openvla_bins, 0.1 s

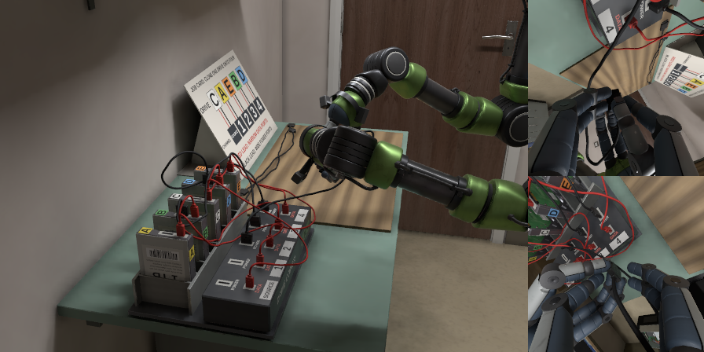R 137 -27 1210, -31 93 22, 71 7 70, 32, tips 0 -25 145, 12 24 147, -12 24 146. L 124 -22 1206, 13 28 95, -72 -63 29, 15, tips 0 16 146, 12 -15 146, -12 -17 148. Base. Camera 690, -2 -90 -43

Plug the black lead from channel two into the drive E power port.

128 128 128 128 128 128 55 128 135 128 128 120 128 128 135 128 128 128 128 128 128 128 1 128 128 128 128 128 128 128 128 128 128 128 128
